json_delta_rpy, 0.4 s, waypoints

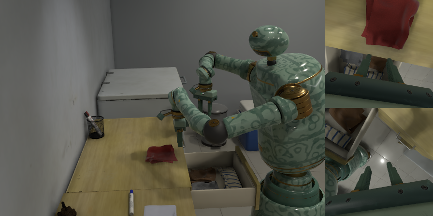R 388 -206 873, 0 -1 -100, 76 -65 0, 40. L 534 23 820, -1 2 -100, 1 -100 -2, 39. Base. Camera 632 1461 1482, -2 -94 -33, -100 3 -3

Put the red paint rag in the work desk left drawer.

{"right": {"position": {"x": 0.1, "y": 0.1, "z": -0.1}}, "left": {"position": {"x": 77.1, "y": -47.1, "z": -2.5}, "rotation": {"roll": 0.8, "pitch": -0.5, "yaw": 0.0}, "grip": 0.38}, "base": {"forward": -0.2, "left": 0.1, "turn_left": 0.0}}
